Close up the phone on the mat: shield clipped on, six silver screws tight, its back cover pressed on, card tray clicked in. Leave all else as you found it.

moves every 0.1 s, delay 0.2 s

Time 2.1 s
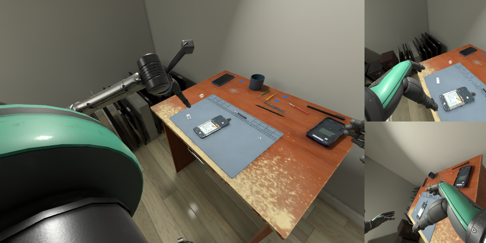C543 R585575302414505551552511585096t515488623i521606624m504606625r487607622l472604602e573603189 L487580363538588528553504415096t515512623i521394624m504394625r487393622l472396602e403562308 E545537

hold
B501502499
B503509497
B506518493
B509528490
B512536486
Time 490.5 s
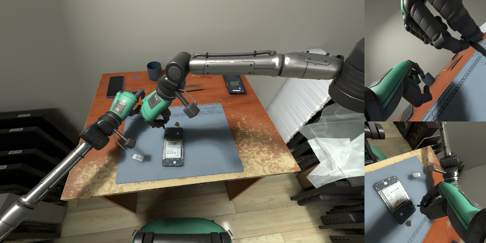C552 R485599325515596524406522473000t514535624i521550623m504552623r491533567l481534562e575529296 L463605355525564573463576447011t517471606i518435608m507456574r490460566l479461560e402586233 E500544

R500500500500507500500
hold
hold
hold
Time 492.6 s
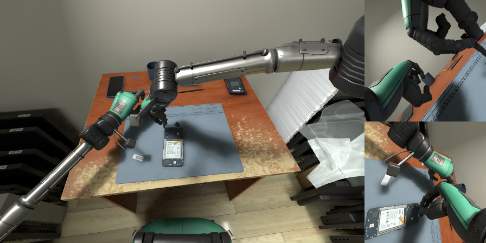C552 R484599327528596501425522562000t514535624i521550623m504552623r491533567l481534562e569522297 L463605355525564573463576447011t517471606i518435608m507456574r490460566l479461560e403586233 E500544

R500500501500513499500
R500500501500507500500
hold
hold
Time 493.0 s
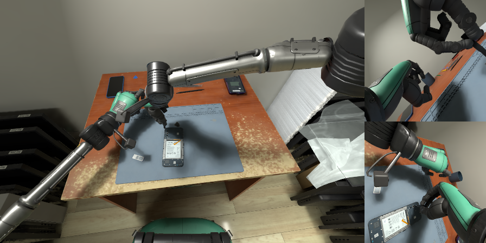C552 R484600327528596494440522577000t514535624i521550623m504552623r491533567l481534562e566522298 L462605355525564573463576447011t517471606i518435608m507456574r490460566l479461560e403586233 E500544

hold
hold
hold
hold
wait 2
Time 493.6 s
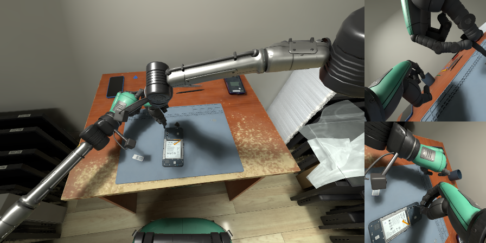C552 R484600327528596494440522577000t514535624i521550623m504552623r491533567l481534562e566522298 L463605355525564573463576447011t517471606i518435608m507456574r490460566l479461560e403586233 E500544

R501500500500501500500
R501500500500505500500
R501500501500509500500
R501500501500514500500
R501500502500517500500
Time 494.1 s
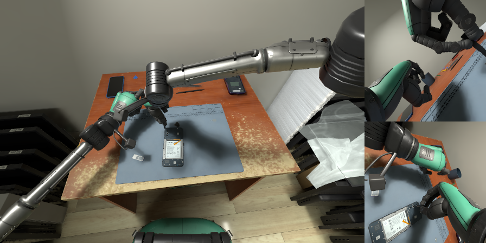C552 R485600328527596493445522581000t514535624i521550623m504552623r491533567l481534562e566522298 L463605355525564573463576447011t517471606i518435608m507456574r490460566l479461560e403586233 E500544

R501500502500519500500
R501500501500519500500e489499501
R501500501500519500500
R501500502500519500500
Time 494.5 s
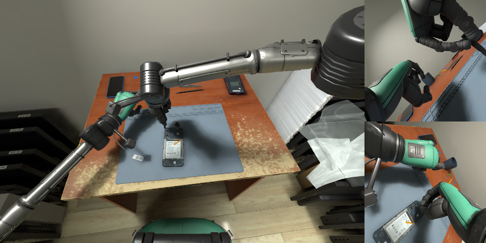C552 R485600328524596485470522593000t514535624i521550623m504552623r491533567l481534562e562523298 L463605355525564573463576447011t517471606i518435608m507456574r490460566l479461560e403586233 E500544

R501500501499519500500
R501500501500519500500
R502500501500518499500
R502500501500518499500
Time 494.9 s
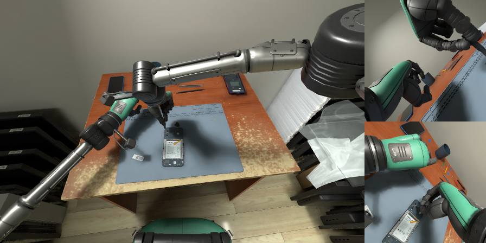C552 R485600328520596480492522597000t514535624i521550623m504552623r491533567l481534562e559523298 L463605355525564573463576447011t517471606i518435608m507456574r490460566l479461560e403586233 E500544

R502500500500519500500e491500500
R502500500500519500500
R502500501500519500500
R502500501499519500500
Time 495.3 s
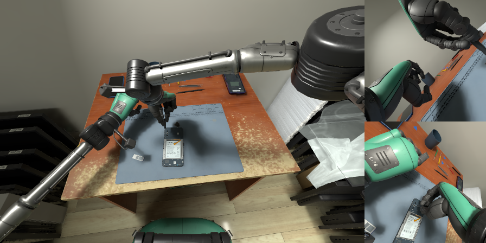C552 R486599329514596476517522596000t514535624i521550623m504552623r491533567l481534562e555524298 L463605355525564573463576447011t517471606i518435608m507456574r490460566l479461560e403586233 E500544

R501500500500519500500
R501500499500519500500
R502500500500519499500
R502500500500518499500
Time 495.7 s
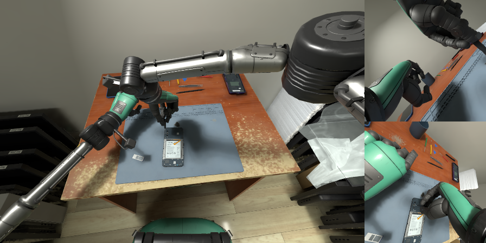C552 R486599329506596472545522586000t514535624i521550623m504552623r491533567l481534562e552526298 L463605355525564573463576447011t517471606i518435608m507456574r490460566l479461560e403586233 E500544

R502500499500518500500e493502500
R502500499500519500500
R502500500499519500500
R502500499499519500500
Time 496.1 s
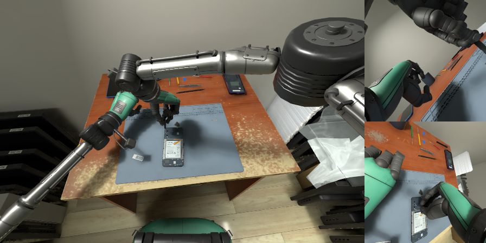C552 R487599328500596472564522574000t514535624i521550623m504552623r491533567l481534562e550527298 L463605355525564573463576447011t517471606i518435608m507456574r490460566l479461560e402586233 E500544

R502500499500519500500
R502501499500519500500
R502500499500519500500e497512499
R502500499500518500500
